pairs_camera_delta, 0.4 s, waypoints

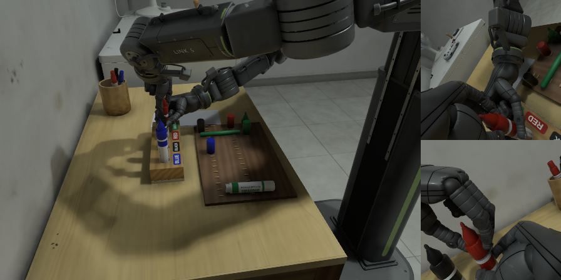R -115 -40 746, -33 76 -56, -94 -19 30, 3, tips 15 28 104, 14 48 104, 6 38 52, -9 36 47, -19 35 43. L -115 -77 727, -13 82 55, -12 54 -83, 13, tips 13 -28 104, 20 -56 105, 5 -50 105, -8 -33 49, -18 -33 45. Base. Camera 1195, -1 -84 -54

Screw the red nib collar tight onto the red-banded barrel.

R: position x=+0 y=+0 z=+2 rotation rx=+0.3 ry=+0.5 rz=-0.7 grip=-3 thumb thumb_x=+2 thumb_y=+17 thumb_z=-6 index index_x=+2 index_y=-15 index_z=-7 middle middle_x=+0 middle_y=+0 middle_z=+0 ring ring_x=+0 ring_y=+0 ring_z=+1 little little_x=+0 little_y=+0 little_z=+0 | L: position x=+1 y=-1 z=+0 rotation rx=+2.3 ry=+21.5 rz=+19.1 grip=-13 thumb thumb_x=+1 thumb_y=-11 thumb_z=-3 index index_x=-1 index_y=+9 index_z=-2 middle middle_x=+0 middle_y=+6 middle_z=-3 ring ring_x=+0 ring_y=+0 ring_z=-1 little little_x=+0 little_y=-1 little_z=-1 | base forward=+1 left=+0 turn_left=+0.0
